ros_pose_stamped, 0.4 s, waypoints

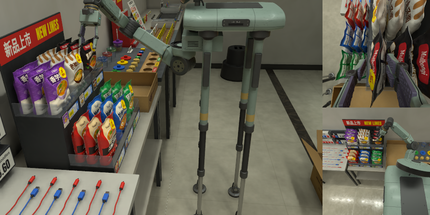R 633 293 1200, 4 50 -87, 100 2 5, 46. Base. Camera 122 1597 1568, 13 -88 -46, -99 -13 -3
pose: {position: {x: 0.6333, y: 0.2926, z: 1.1998}, orientation: {x: -0.673, y: -0.693, z: -0.199, w: 0.165}}
gripper: {position: 0.0456}
base: {forward: 0.0000, left: 0.0000, turn_left: 0.000}

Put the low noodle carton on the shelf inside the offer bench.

pose: {position: {x: 0.6144, y: 0.2413, z: 1.2615}, orientation: {x: -0.673, y: -0.693, z: -0.199, w: 0.165}}
